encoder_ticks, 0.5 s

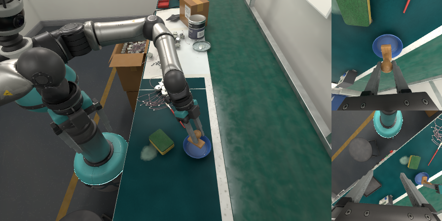R joints 114 14 -92 83 112 -96 70, 400 21 277, 0 0 -100, 0 100 0, 80. L joints 93 61 -102 94 72 -59 48, 529 307 106, 46 3 -89, -13 99 -4, 29. Torso joints 159. Camera 739 18 685, -51 38 -77, 67 74 -8
3340,2204,1002,2995,3326,953,2849,80,3103,2743,888,3119,2868,1379,2590,29,159

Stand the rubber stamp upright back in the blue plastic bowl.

3340,2204,1002,2995,3326,953,2849,80,3086,2733,887,3096,2862,1397,2583,1,159
